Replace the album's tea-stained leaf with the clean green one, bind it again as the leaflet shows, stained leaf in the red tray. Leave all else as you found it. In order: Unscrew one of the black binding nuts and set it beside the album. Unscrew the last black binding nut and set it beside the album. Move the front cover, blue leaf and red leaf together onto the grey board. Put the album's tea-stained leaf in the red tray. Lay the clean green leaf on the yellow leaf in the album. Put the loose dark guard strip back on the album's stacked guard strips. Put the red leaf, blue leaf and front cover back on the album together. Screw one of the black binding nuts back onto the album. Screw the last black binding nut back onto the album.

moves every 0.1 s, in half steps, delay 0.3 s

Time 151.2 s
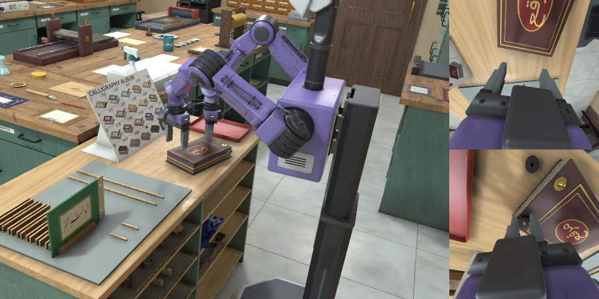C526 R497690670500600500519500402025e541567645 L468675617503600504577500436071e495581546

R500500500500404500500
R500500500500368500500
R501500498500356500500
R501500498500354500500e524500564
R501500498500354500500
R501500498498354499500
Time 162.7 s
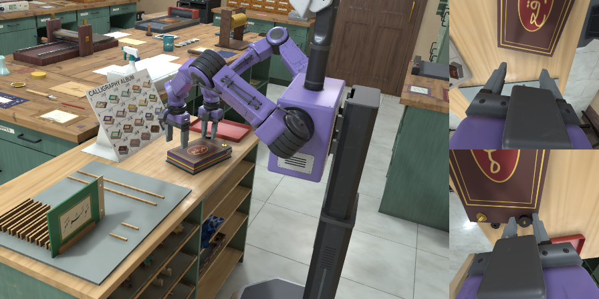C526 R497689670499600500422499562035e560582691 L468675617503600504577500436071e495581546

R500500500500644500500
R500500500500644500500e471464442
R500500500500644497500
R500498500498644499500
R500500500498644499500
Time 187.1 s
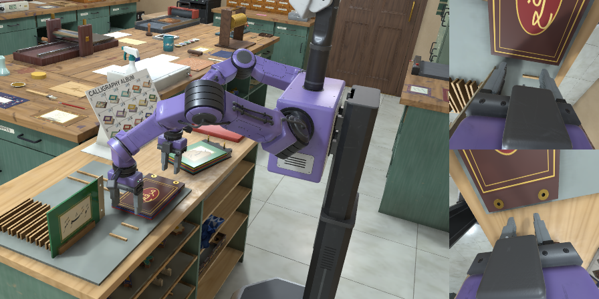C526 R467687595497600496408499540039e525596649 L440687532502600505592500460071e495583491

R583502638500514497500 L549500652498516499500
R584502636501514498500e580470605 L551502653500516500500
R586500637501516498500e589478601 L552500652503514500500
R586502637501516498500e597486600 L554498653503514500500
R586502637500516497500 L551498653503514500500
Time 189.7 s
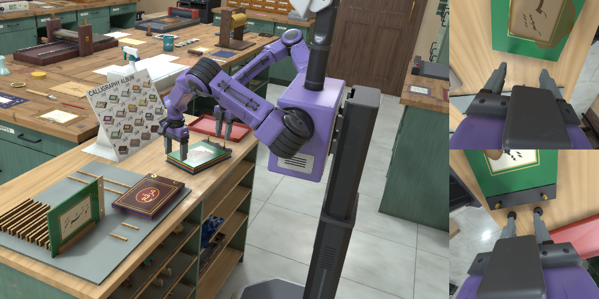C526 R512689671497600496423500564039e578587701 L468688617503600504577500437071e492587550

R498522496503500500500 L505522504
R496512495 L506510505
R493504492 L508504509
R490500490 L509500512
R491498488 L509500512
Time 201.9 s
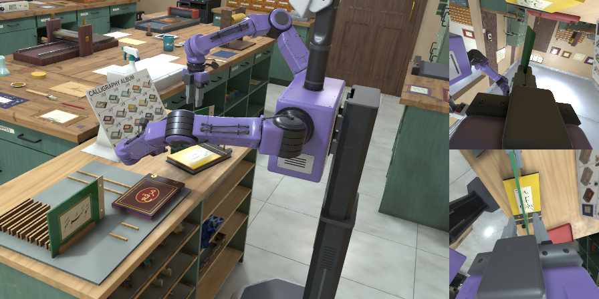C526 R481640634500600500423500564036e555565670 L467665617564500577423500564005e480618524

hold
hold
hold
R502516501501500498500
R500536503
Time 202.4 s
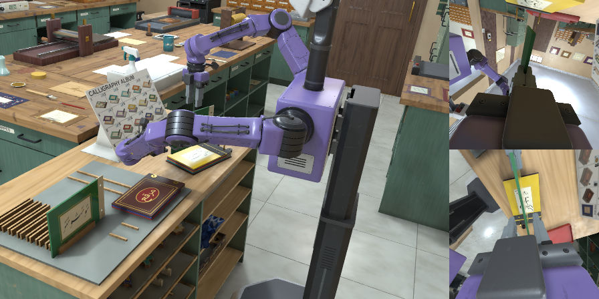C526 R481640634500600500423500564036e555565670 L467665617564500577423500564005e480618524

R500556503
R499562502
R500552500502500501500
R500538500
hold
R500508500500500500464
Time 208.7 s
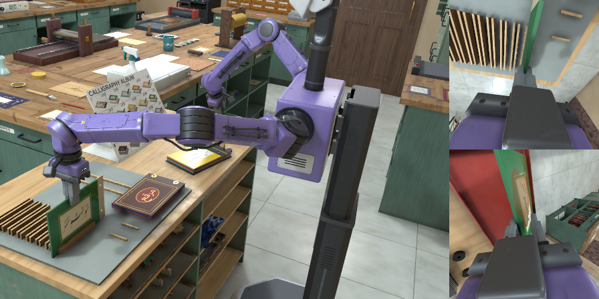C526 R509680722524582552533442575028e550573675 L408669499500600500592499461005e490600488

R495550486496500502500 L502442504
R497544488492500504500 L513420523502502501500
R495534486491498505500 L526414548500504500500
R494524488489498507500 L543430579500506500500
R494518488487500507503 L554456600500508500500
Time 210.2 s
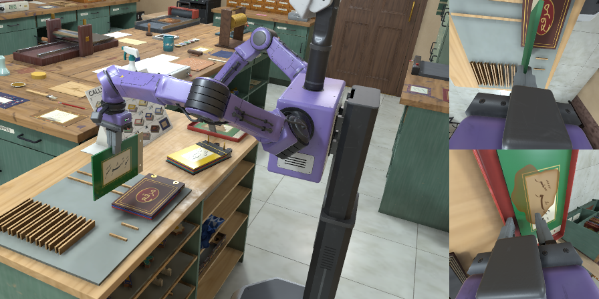C526 R505697713519589542536454581045e545582678 L430648541499600500588500452005e496582491

R484386419485466509500e584422499 L563482615500508500500
R487384412479454511500 L565482616502508501500
R489386406476446512500 L563484617503508500500
R489386406475444513500 L563484617502510501500
R491386404475444513500e611478530 L562484616500508500500e502486580
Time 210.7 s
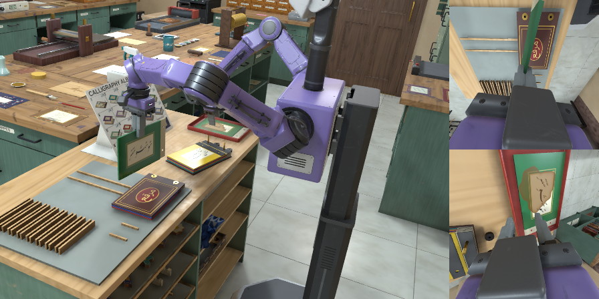C526 R502678701510592538526460588045e559567677 L445644570500600499584500446005e495575506

R491386404475446513500e603494537 L562484616500508500500
R492386403475444513500e590508537 L562484616501508498500
R492386403475444513500e573518536 L562484613501510498500
R490386399475442513500e554542552 L556486604
R485390395475442513497e527562564 L550488592502506501500
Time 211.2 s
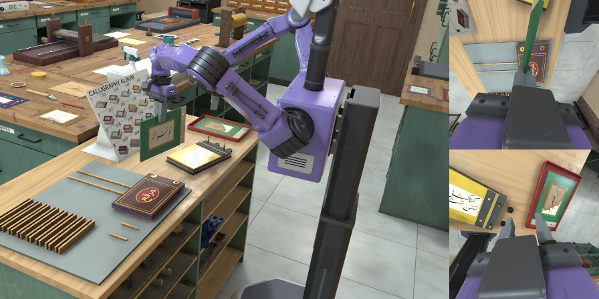C526 R500655682489597522493477597045e579561681 L457641593500600499581500441005e495572520

R473404391472442514500e491568561 L537492569502504501500
R458424387471442515496e463550537 L525494547502504501500
R441452384472442514500e437528512 L510496523
R431474383475444513500
R438492404479456511500
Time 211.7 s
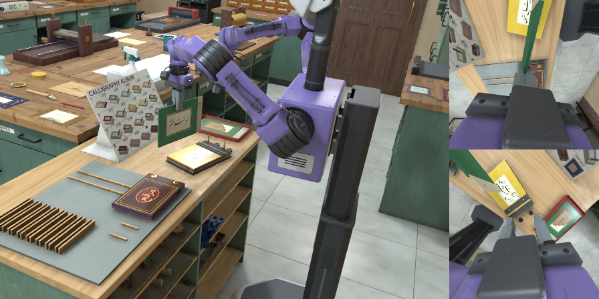C526 R498631659475597496454492588042e589570692 L469638615500600500578500437005e498572537

R453500433485470509500
R476502466491484505500
hold
hold
hold
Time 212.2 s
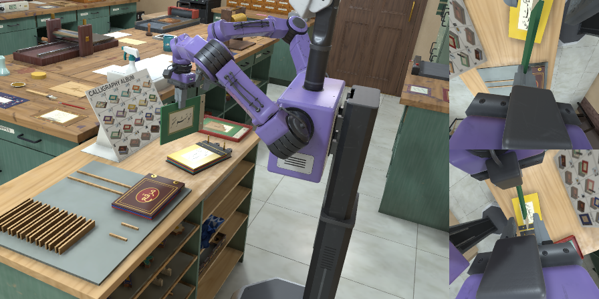C526 R485625637474592470425500566038e575574692 L470638618500600500577500436005e498572540

hold
hold
hold
hold
R497512498
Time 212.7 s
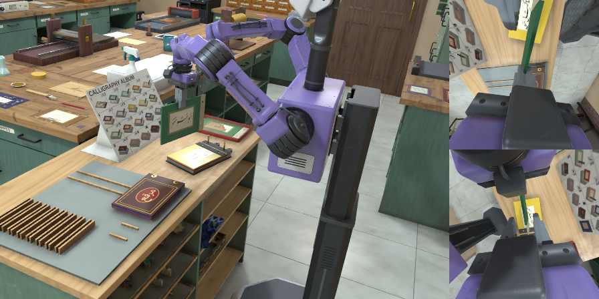C526 R484625635474591468423500564038e573574692 L470638618500600500577500436005e498572540

R493524492
R490538487499500502500
R488544486
R488546486
R488546486
R491536488e484510501
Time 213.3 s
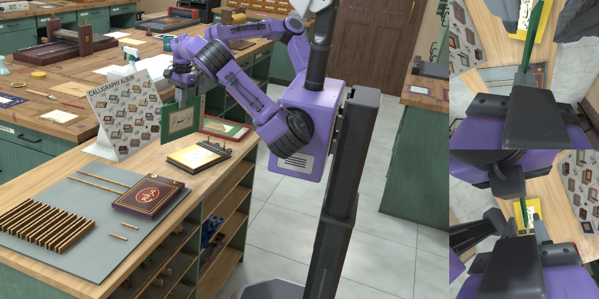C526 R483630634474591467423500564038e571575692 L470638618500600500577500436005e498572540

R495526491e489508501
R498512496500502503500e495506504
R498504499500502503462
hold
R500500500500500500500
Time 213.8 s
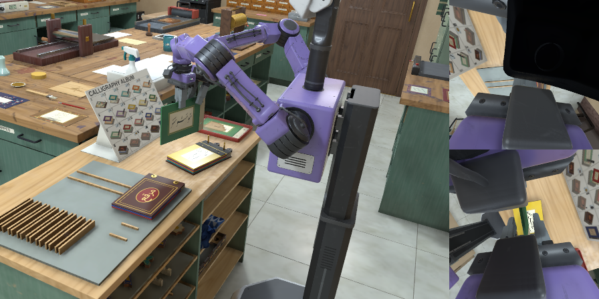C526 R481638632473591467423500564038e568577691 L470638618500600500577500436005e498572540

R500500500
L501500498500502500527
hold
hold
hold
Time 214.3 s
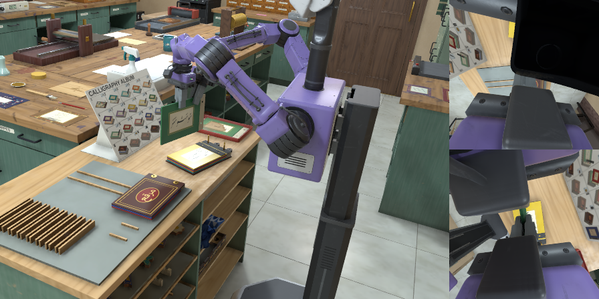C526 R481638631472590467423500564009e568577692 L470638618500600500577500436005e498572540

L498500499501500498500
R500498500 L492500491509500492500
L483502482522500482500
L470502467537500468500
L461504455547500458500
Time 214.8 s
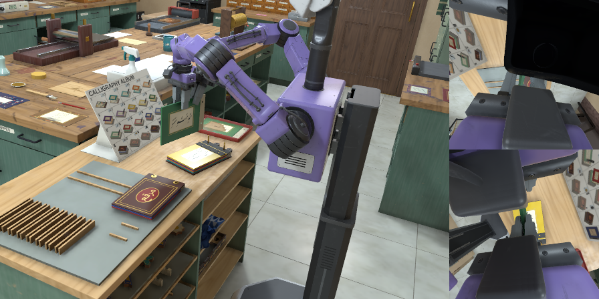C526 R481638632472591468423500564009e568577691 L470638618501600501577500436032e498572539

L456502449555500452500
L458504450558500451500
L470512464559500450500
L482520478558500451500
L493530492556500450500
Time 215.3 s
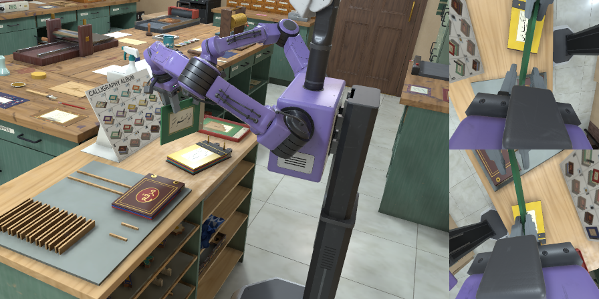C526 R481638631472591468423500564009e568577692 L463638610526592531577500436032e489580522

L495532496558500451500
L498536496559500450500
L496534495559498450500
L496534495556500450500e496616495
Re500500500 L498530496553500455500e499608507
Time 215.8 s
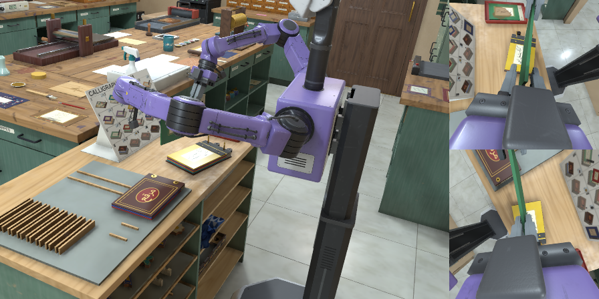C526 R481638632472591468423500564009e568577691 L460643606554555564577500436032e483601507

L498524496543500465500
L498514499530500475500
L501510498517500485500
L502504501508500493468
hold
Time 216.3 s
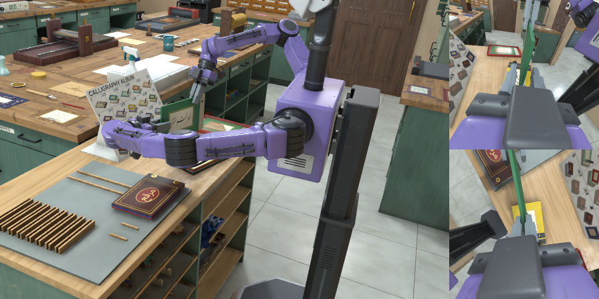C526 R481638632472591468423500564009e568577691 L458650605564504577577500436032e482626506

hold
hold
R500498500500500500527
hold
hold
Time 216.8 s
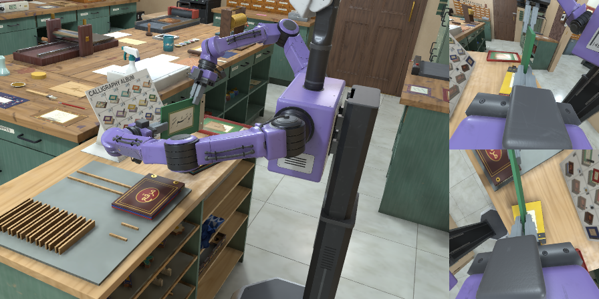C526 R481638632472591468423500564009e568577691 L459651605564500577577500436005e482628507

hold
R502496501
R508476509
R520456520500502500500
R539456545499518494500 L501498498
R556474568501536488500 L501498498498500499500
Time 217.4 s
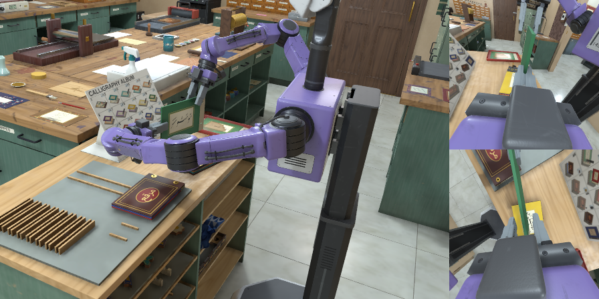C526 R481638632473591468423500564036e568577691 L459651605564500577577500436005e482628507

R566504584502556481500e578498520 L501502498493500492500
R570530589502566478500 L500508500485498483500
R563554582501570476500 L497516500475498473500
R555568570501572476503 L496522499466496466500
R540584549502572474500 L497526498461496462500
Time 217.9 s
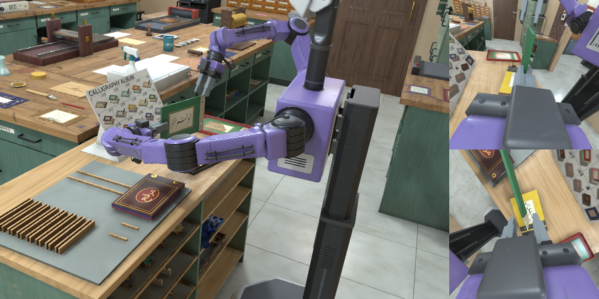C526 R489632642472592473436503577036e580575694 L459651605564501577577498436005e482628506

R527596534504572475500e483478482 L495526496459494458500
R515610517504570475500e451472472 L495524496459494458500
R505618506503570477504e427472464 L495526496459494458500
R501624498503572477500e407474453 L497526498459496458500
R501624496502572478500e397486450 L497526498459496458500
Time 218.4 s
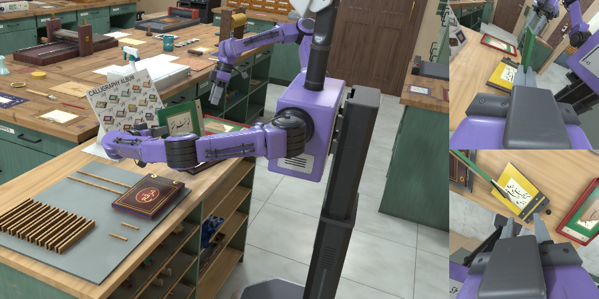C526 R500647656478597488486510599039e587574695 L458655604562504578574464443005e482627507

R499620494502570478500e394498448 L495524496459496458500
R499612494500564480503e398510452 L495524496461494459500
R499588494502552484500e418516462 L498526496461494459500
R501562496500536490500e444516474 L498526496459496458500
R500532497501518496500e471510488 L500526497459496458500
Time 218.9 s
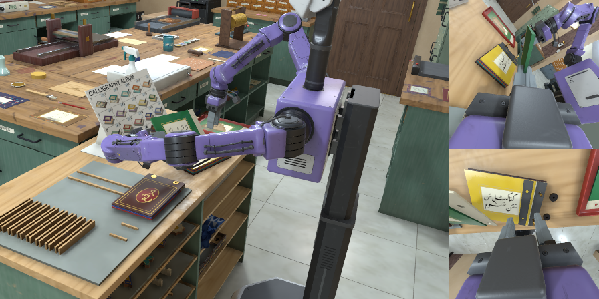C526 R500676657493600499545504589046e563570683 L457662604561510579556424466005e481625508

L500524497459496458500
R500502500500502500500 L500524497459494461500
L498522496463496463500
L497516498472496471500
L498512499480498480500
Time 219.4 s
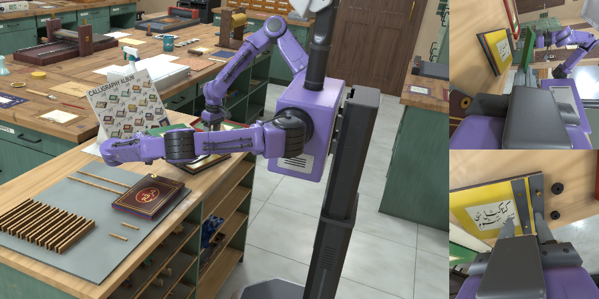C526 R500687656500600500563500577046e555573680 L456667603562514577532405492005e481624511

L500506500490498490500
hold
hold
L501498498501500498500
hold
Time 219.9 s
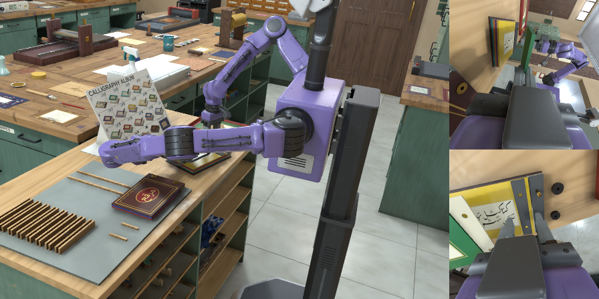C526 R500686656500600500564500577046e556572680 L456671603563518575512402513005e480624514

hold
L500500500
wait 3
R501508498
R501518498
R501528498
R500534500500502500497
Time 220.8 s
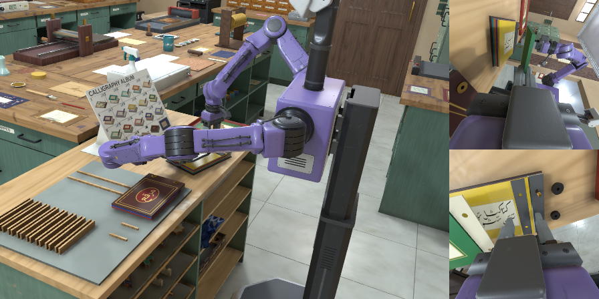C526 R500686656500600500563500577046e556572680 L456671602563517576511401513005e480625514

R501536498
R501534498
R501526498
R500518500
hold
